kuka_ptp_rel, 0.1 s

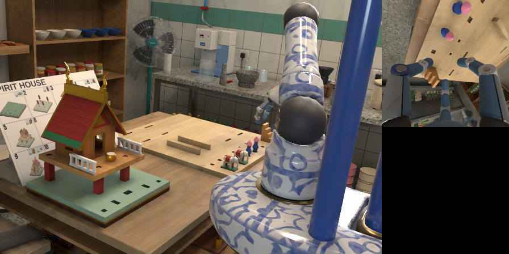R joints 63 46 -12 79 38 55 -93, 341 -520 126, 38 1 -92, 92 0 38, 55, tips 0 -36 146, 31 18 147, -31 18 147. Torso joints 592. Base. Camera -202 898 555, 50 -81 -30, -84 -54 8

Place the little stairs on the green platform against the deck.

PTP_REL {A1 1.45, A2 4.50, A3 -0.16, A4 -7.98, A5 -0.48, A6 3.22, A7 1.46}
GRIP(55.2)
